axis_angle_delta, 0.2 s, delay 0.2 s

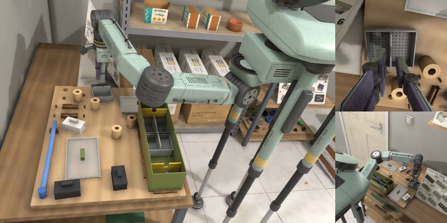R 714 -230 119, 0 0 -100, -16 99 0, 14. Base. Camera 730 754 779, -24 -74 -63, -97 18 16

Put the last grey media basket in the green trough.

position: 0.0 0.0 -0.9; rotation: -0.55 -0.63 0.54 0.3; gripper: 1.8
base: 0.0 0.0 0.0
